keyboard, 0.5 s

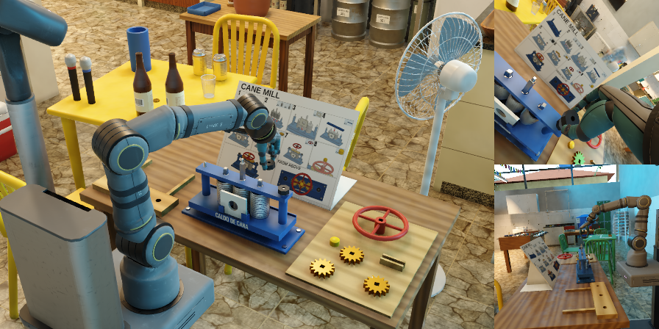R 53 745 1225, 1 100 -1, 54 0 84, 16, tips 13 19 104, 13 56 105, 5 38 53. Base. Camera 985, 0 52 85, 100 0 0

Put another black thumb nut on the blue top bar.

> a46 r1 w38 q20 x15
